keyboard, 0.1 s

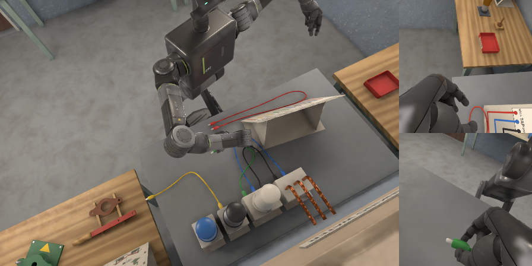R 14 1162 441, -22 94 -26, -57 9 82, 4, tips 17 34 124, 15 60 125, 7 45 62, -10 43 55, -22 42 50. L 477 885 899, 2 71 -70, -74 -46 -49, 16, tips 15 -25 124, 16 -69 126, 7 -43 74, -10 -40 66, -21 -39 59. Base. Camera 2089, -6 91 41, 100 6 0

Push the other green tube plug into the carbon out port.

R> d1 r2 s8 q4 x4
